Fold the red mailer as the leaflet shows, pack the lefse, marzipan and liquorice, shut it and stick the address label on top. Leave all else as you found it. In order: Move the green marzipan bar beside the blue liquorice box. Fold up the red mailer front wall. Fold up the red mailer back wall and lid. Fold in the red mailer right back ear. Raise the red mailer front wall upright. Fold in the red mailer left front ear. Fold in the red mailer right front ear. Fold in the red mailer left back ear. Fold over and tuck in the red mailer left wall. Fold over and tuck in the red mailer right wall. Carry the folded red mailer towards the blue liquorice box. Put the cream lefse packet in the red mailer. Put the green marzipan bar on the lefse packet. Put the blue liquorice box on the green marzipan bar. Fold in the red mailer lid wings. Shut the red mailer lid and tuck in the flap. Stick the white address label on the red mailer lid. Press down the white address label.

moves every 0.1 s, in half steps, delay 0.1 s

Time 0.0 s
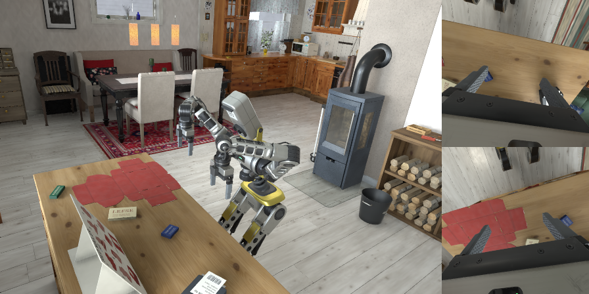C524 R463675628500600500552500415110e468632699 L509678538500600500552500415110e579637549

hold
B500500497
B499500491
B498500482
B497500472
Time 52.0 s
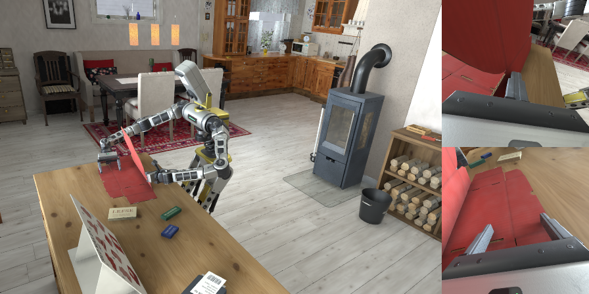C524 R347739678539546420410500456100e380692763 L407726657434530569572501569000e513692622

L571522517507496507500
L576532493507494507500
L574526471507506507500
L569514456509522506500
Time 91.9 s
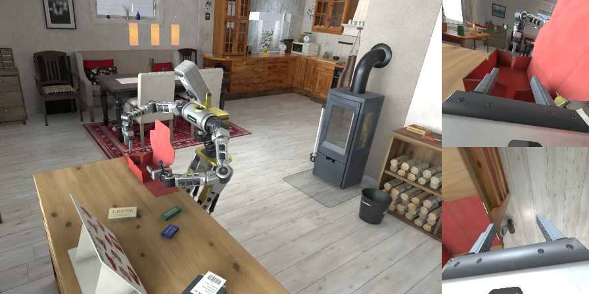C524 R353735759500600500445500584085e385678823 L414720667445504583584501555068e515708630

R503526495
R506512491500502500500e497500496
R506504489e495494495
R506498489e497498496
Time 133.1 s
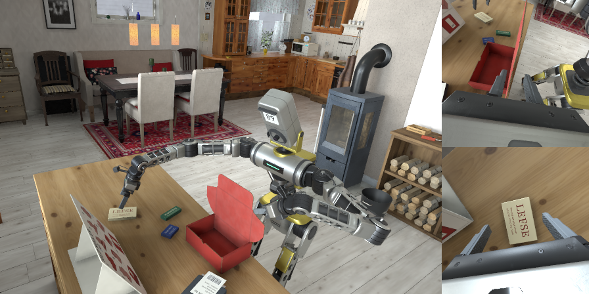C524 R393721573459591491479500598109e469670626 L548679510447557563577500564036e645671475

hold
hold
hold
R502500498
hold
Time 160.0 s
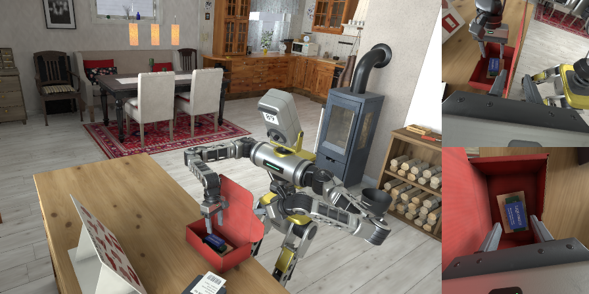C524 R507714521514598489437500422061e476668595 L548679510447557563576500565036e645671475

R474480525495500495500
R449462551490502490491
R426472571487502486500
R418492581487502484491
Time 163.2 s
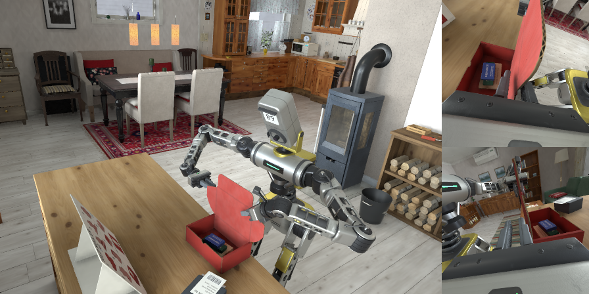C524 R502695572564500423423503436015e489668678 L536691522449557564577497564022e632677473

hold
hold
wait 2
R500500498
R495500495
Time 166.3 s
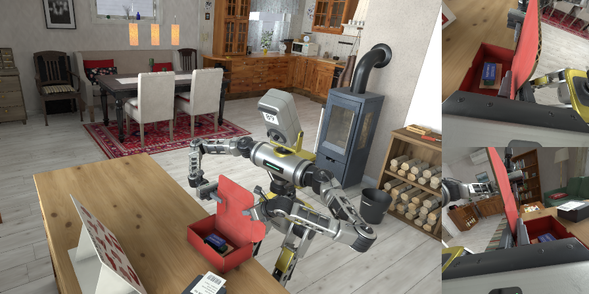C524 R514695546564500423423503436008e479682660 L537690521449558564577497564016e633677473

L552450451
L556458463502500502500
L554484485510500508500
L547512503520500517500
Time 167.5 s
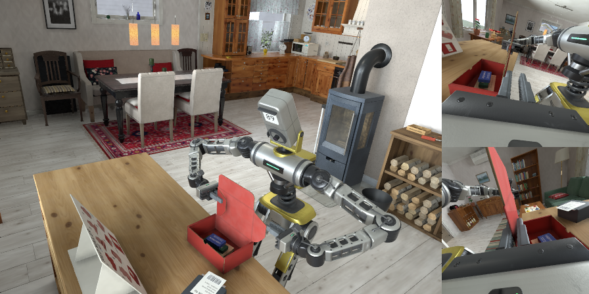C524 R515695546564500423423504436008e479682660 L558695505436501577576496564016e660673484

L476502490
L464500493500500500531e473518487
L456500503
L450500514500500498507
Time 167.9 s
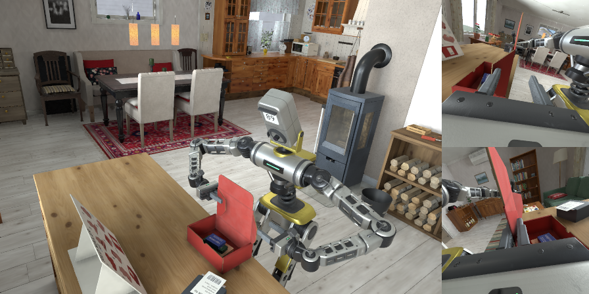C524 R514695546563500422422504437008e479682660 L552695504436500577577497564060e656678482

L450500528
L454500534
R502500500500498500500 L456500535
L457500531500500502486
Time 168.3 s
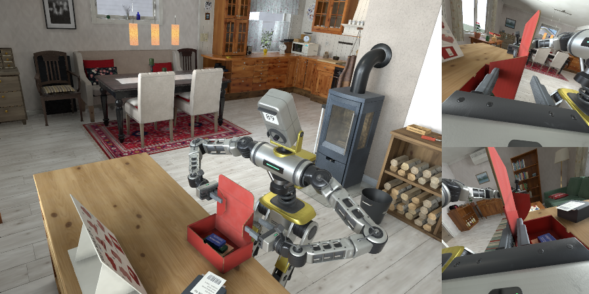C524 R514695547564500423423503436008e479682660 L542695509436500577577496564067e648683479

L463500530
L471500530500500500468
L481500530
L483500530500500500485
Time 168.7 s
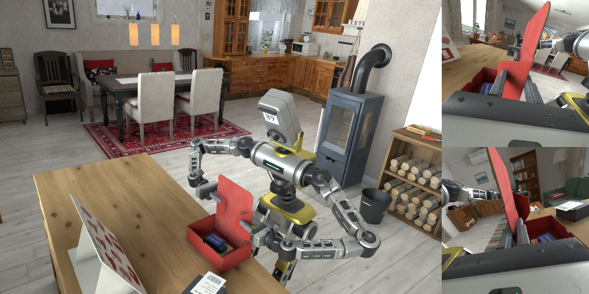C524 R514695547563500422422503437008e479682660 L535695516436500577577496564035e642688478

L491500528
L496500523500498500490
L504500520500498500478
L507500513
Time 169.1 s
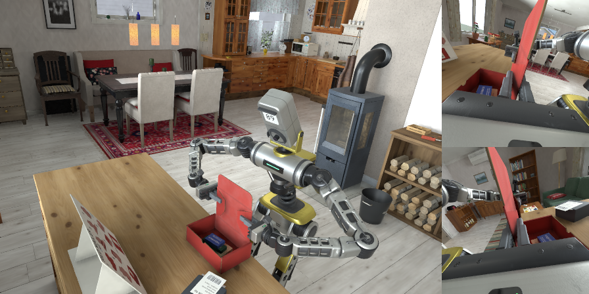C524 R514695546562500422422503438008e479682661 L534695521436500577577496564009e641689478

L506500509
hold
hold
hold
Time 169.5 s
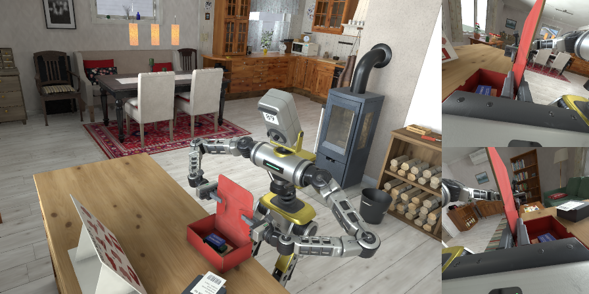C524 R514695547563500423423503437008e479682660 L535695522435500576576497565008e642688479

R491502485513498483500 L486502492513502483500
R477506474524498469500 L472506481526502468500
R469510467529498462500 L465512476532502463500
R471514469531498461500 L467516478531502461500
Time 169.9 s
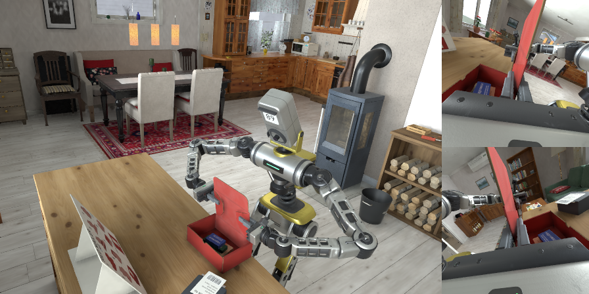C524 R510696544563500423424522438008e478682658 L531696519435500576574478563008e640689478

R474520470531498461500 L467520478531502461500
R474522470529498462500 L469522479531502461500e462498491
R476526472529498462500 L470526481532502463500e464498493
R477530474529498462500 L472530483532502463500
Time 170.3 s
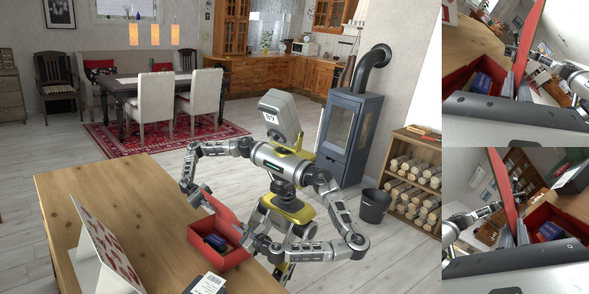C524 R504700538564500423436555447008e476683651 L525700513436501576563445554008e632689476

R479534478529500462500 L475534485532502463500
R484534479528500464510e492506469 L477534486530500466500
R489524488518500476508 L487522494518500478500
R488510500508500488500
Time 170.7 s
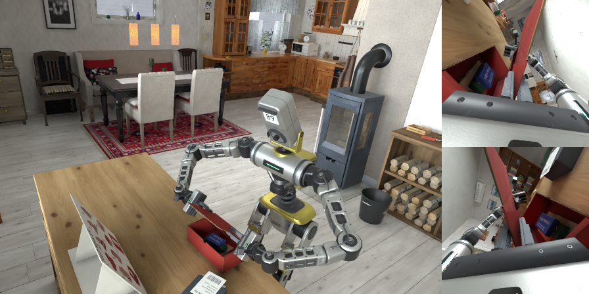C524 R499707534564501423454580462018e474684645 L520706510436501577546420539008e625690475

R473502530 L500502500502500500500
R454500556500500500493 L500502500
R440486569502498508500
R434472568504494520500
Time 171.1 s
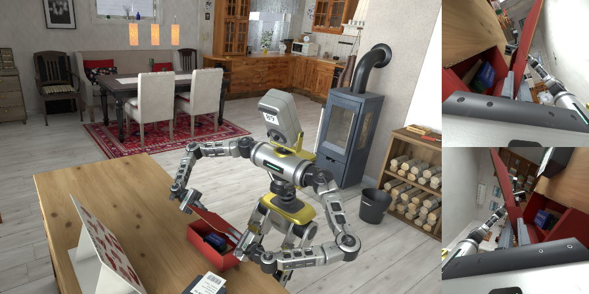C524 R493707542564501423456582463010e475683648 L519707510436501577545419538009e624690475

R450450538509484537500
R468436502514478550497
R474428483515474556500e480440461
R477430478513474559495e479436447
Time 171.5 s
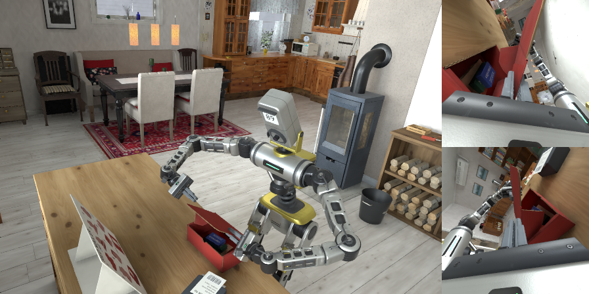C524 R483695548569526433438568462002e474673652 L519706510436501577545419538008e624690475

R486440470513476559500e484434438
R498452458515476558500
R520474437515476556500
R539494419513476557500
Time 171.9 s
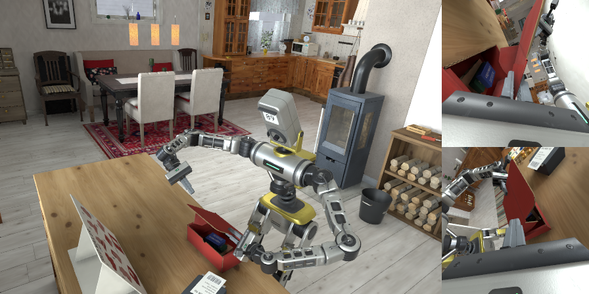C524 R481683540561561450421542455000e470660638 L519706510436501577545419538008e624690475

R550506411513476555500
R551506408513478555500
R551506406512478553500
R551508406511480547500e552448378
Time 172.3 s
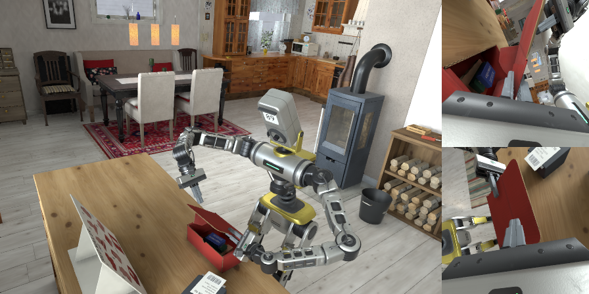C524 R492684521538586467419513443000e472648614 L519706510436501577545419538008e625690475

R553516404508486531500
R550520411503494516500
R532516445
R511506482
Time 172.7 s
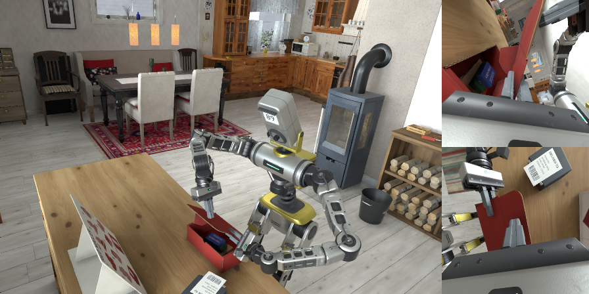C524 R502687502522594474423500436000e484641589 L519706510436501577545419538008e625690475

hold
hold
R487522488500500500500
R478546480
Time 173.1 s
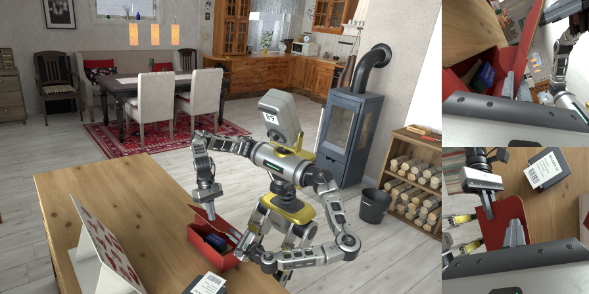C524 R502688501522594473423500436000e485642587 L520706510436501577545419538008e625690475

R478562482
R488566490
R498564500
R508560509502500500500
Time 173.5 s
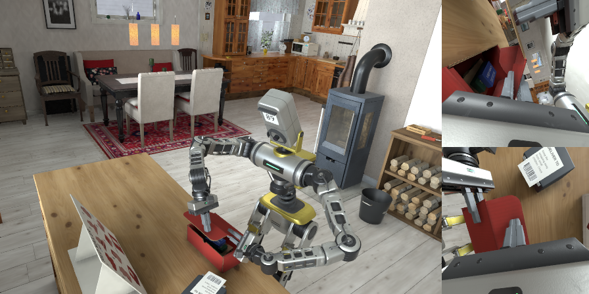C524 R499700498522594473423500436000e485648584 L519707509435501576543418538008e625690475

R515554515505500495500
R520546520510500490500
R523536522512500487500
R522528520510500490500 L500494500501502504500
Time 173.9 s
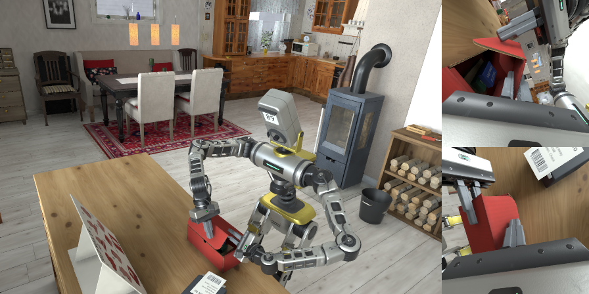C524 R502709500527594477423507437000e483653585 L520707510436502577543418538009e625690475

R514528511507500493500 L495504497507500495500
R505530503505500495500 L491512494513500485500
R500528500 L488518492517500482500
R500522500502498498500 L490518492515500485500
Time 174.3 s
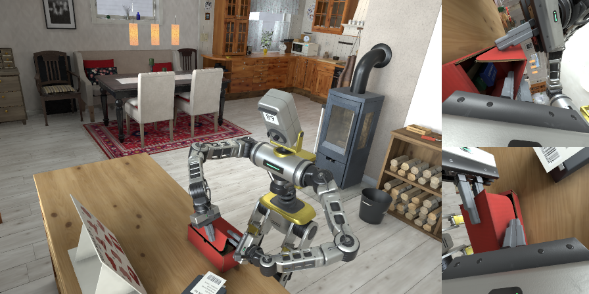C524 R504714502531593481423513437000e483656584 L519709509436501577537413532008e623690475

R500514498 L493518493513498485500
R500508498 L493518493513498485500
R502502500 L495514495
hold
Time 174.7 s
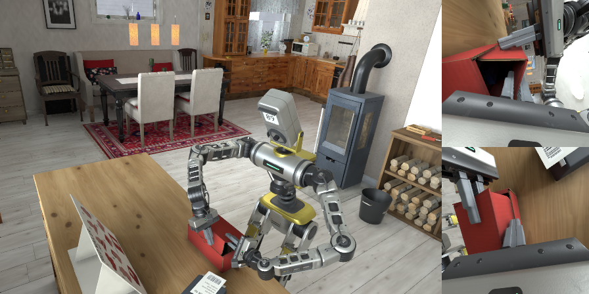C524 R503718501531593481424513437000e483659583 L518712508437501578529407524008e621691475

L497506496504496497500
hold
hold
R495456505
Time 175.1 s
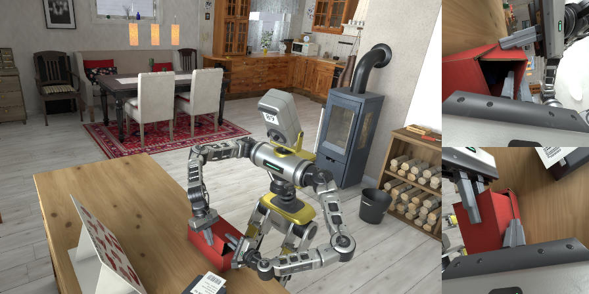C524 R503718501531593481424513437000e483659583 L517712508437501578528407524008e621691475

R486422511500500500518
R490422524495500507500e487444535
R503450538489500514540e476448556 L500504500
R519476547483500520525
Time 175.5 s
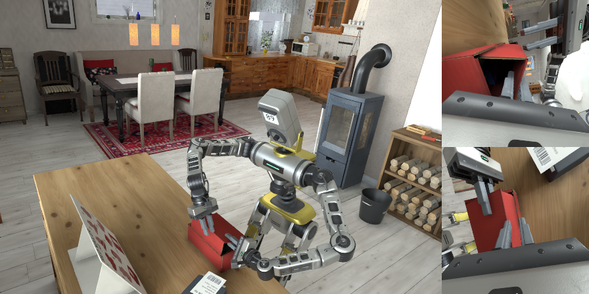C524 R501705505528594479423508436032e482652587 L517712508437501577528407523008e620691475

R524500548480502524527
R528510550481502526500
R530510551481502526524
R530510551480500524500 L500502500500500500500
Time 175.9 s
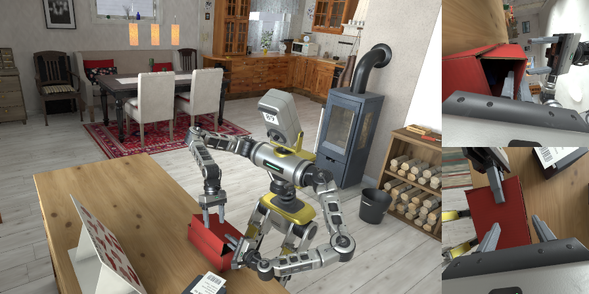C524 R506704516510593465423484438081e477643601 L517712508436501577527407523008e620692476

R532514551480500522510
R538530550485500519500
R542544547490500512500
R530544529495500505500
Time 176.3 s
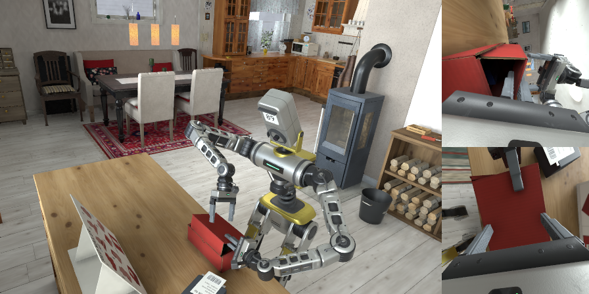C524 R514709527495588453427464442101e476638608 L517712508436501577527407523008e620692476

R510534510
R500524500
R500516498 L502502498500500500510
R500508500 L501504496500500500505
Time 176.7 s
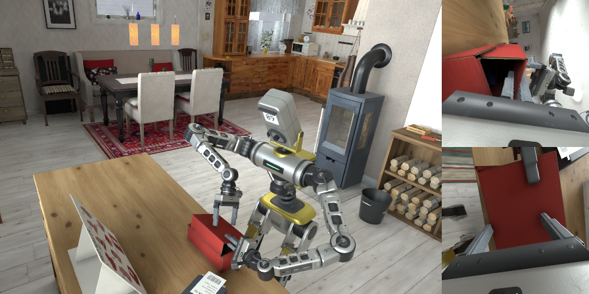C524 R516715529494587451427463442101e475641607 L517712508436501577527407523008e620692476

L505506493
L515502481
R500508498500500502500 L529502462500500500497
L542500445
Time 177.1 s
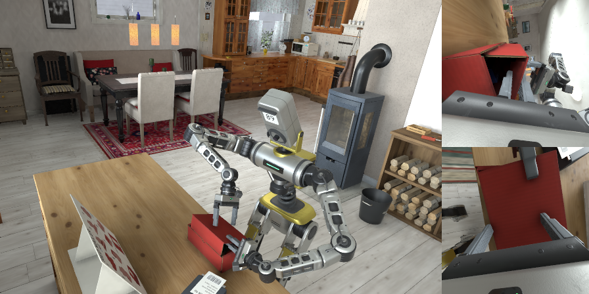C524 R516715529495587451427463442101e475642607 L519713505437500577528407523012e621692476

L552498433
R498502500 L559494427e534476495
R498504500502500500500 L565488424
R496508499508500490500e500498500 L567478426500500500500
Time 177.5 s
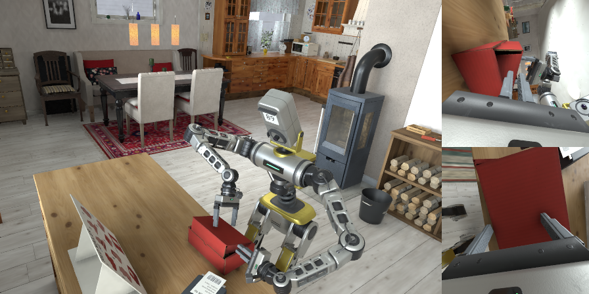C524 R517716529494587451428463442101e476642606 L531712491436500577528407523011e628688475

R493514497517500480500 L566474432
R493516495519502474500 L543480457
R493514495519502474500
R495514497520500476500
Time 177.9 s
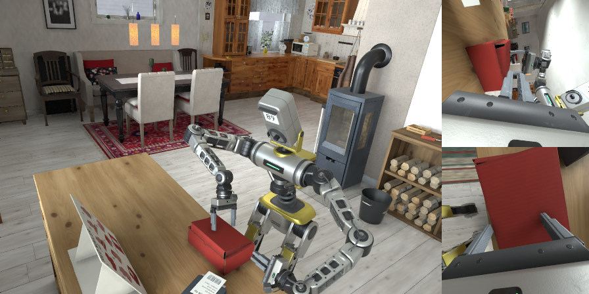C524 R516719529507592462423481439101e475643607 L542708479436501577527407524011e634684475

R497512496518500478500
R500512498515500481500
R500510498509500486500
R500506500505500493500
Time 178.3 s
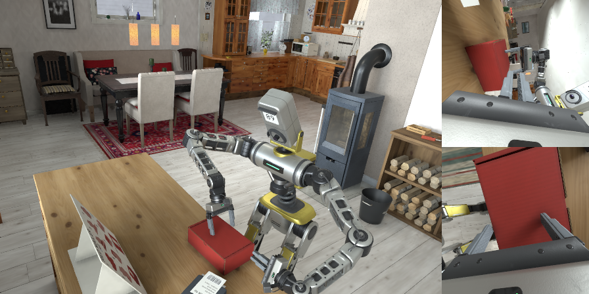C524 R515721528522594473422500438101e474648606 L542708479436501577527407523011e634684475

hold
R500506500502500500500
hold
hold
R500460488500498500500 L505466493
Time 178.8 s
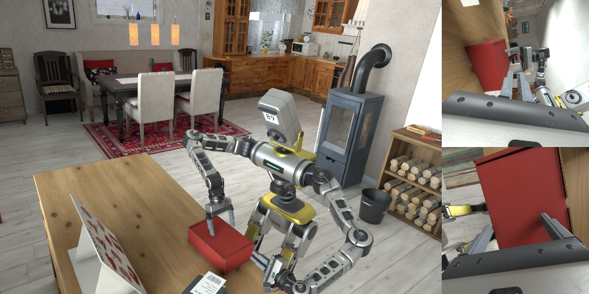C524 R515721528523594474422502438101e474649605 L542708480436501577528407523011e634684475

R500414480498494502495e512458498 L507430484502498498504
R491390487 L504422469503494493500
R476398505498498502475 L495440452505488485504
R443426523498498500500 L481470432508480476500
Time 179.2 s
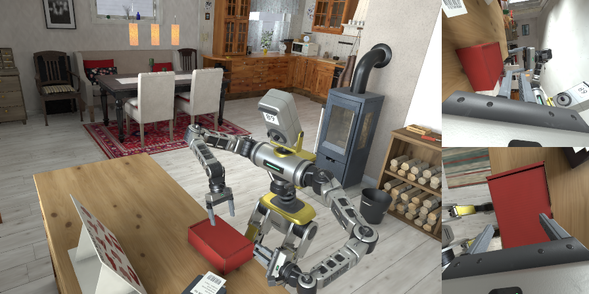C524 R514703526522594474423500436082e475643606 L543695475434502575523405523019e637680474

R416456539498496498476 L474498419510474469504
R401480546 L467516417512472467500
R399492546500496498475 L464526419512472467503
R397496547500496498500e491518557 L458536439511476471500
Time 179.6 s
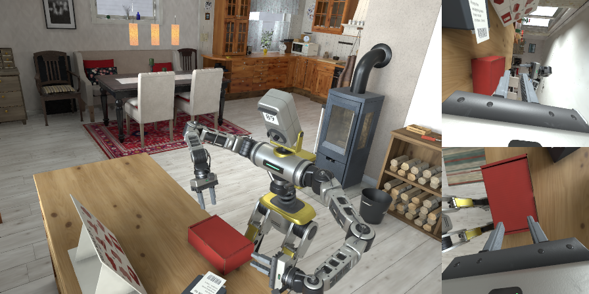C524 R496694534523593473425500434035e473643619 L537695458423513562497402517026e632677473

R405498543498498498500e495514548 L454540464506482478500
R440500528498498498500e497508527 L469528486504490487500
L491510496501496496500
R500500500 L502502498
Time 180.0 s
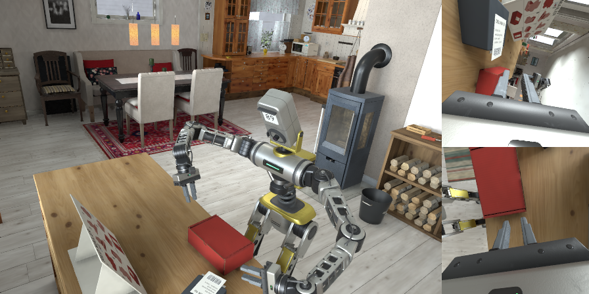C524 R479694541526592472426500432024e471646629 L529701451419521554482402511026e624677472

hold
L498508502
L489542508
L480578514500498500500
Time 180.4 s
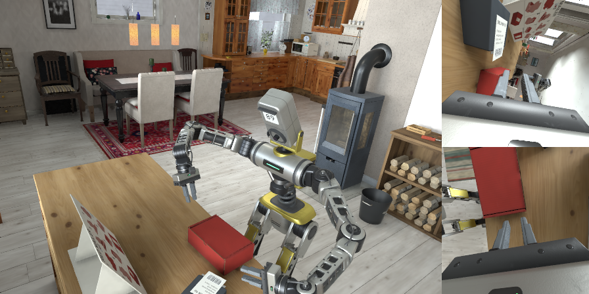C524 R480694541526593472426500432024e471646629 L529703451418521554482402512026e624677472

L469594520
L464586523
L460556526
L462524526e478508502
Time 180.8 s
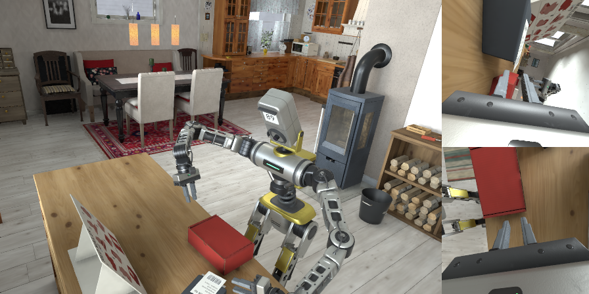C524 R480694541525593472426500432024e471646629 L523721455418521553482402511026e617686474

L466504523
L469500520
L476500515
L485500509
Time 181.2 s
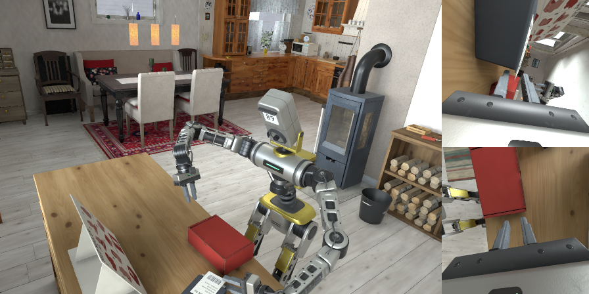C524 R480694541526593472426500432024e471646629 L515723460418521553482402511026e613687474

L493500503
hold
hold
L500500500500500500474
hold
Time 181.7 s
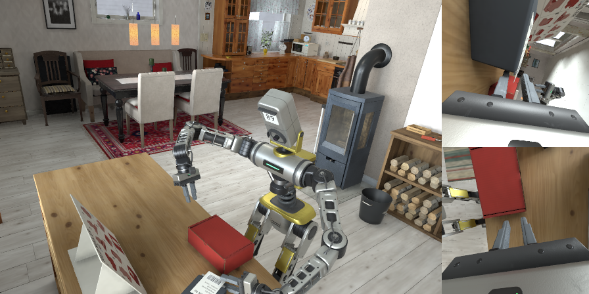C524 R480694541525593472426500432024e471646629 L514723461418521553482402511026e612687474

hold
hold
L502506500
L503498504
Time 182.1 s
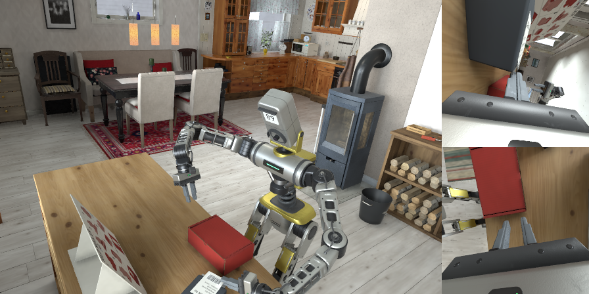C524 R480694541525593472426500432024e471646629 L514722461418520553483402511000e612687474

L506486509
L514464520
L521446526
L523432532
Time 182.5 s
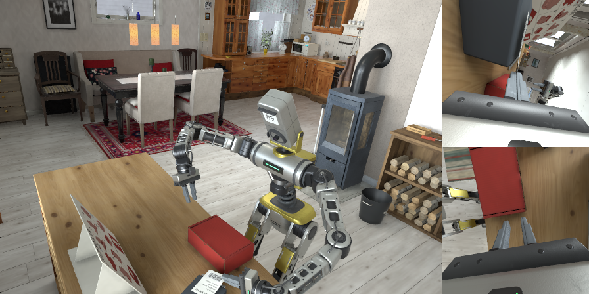C524 R480694541526593472426500432024e471646629 L515719463418521553482402511000e616685473

L523430534
L514452522
L505484507
hold
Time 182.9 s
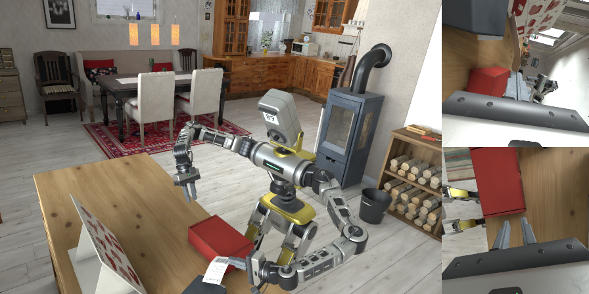C524 R480694541526593472426500432024e471646629 L519705469418521553482402511000e627679472

L500502500
R504500497 L502500508
R519502482 L511496545500508502500
R539506468500502500500 L523494585500516500500
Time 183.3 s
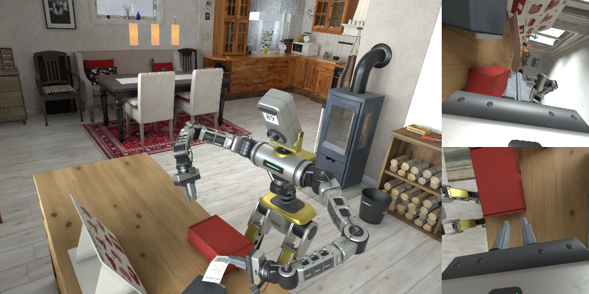C524 R480694541526593472426500432024e471646628 L519705470418521553482402511000e628679472

R549506460 L529492606500520500500
R551506459500504500500 L529490608500520500500e527486503
R549506460 L529492606500520500500
R549506460500502500500 L529490606500520500500
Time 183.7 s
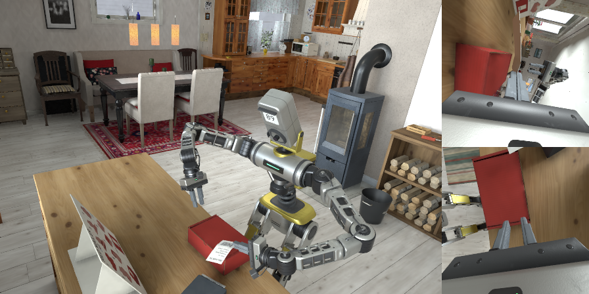C524 R489695533525593472425500434024e472645621 L525704491426521563484402513000e634677473

R549506460500502500500 L529492608500520500500
R546506463500502500500 L526492601500518500500
R528504476 L516496562500512500500
L506498521
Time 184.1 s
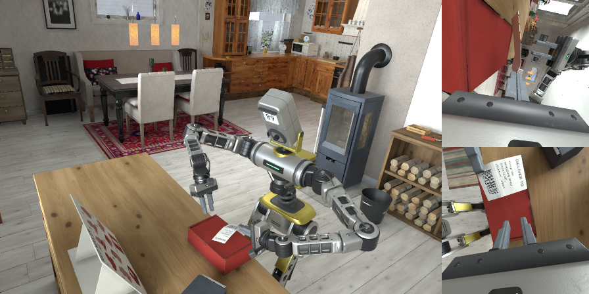C524 R500697525524593472424500435024e474644611 L531702514435521573486402516000e637676474

hold
hold
hold
hold
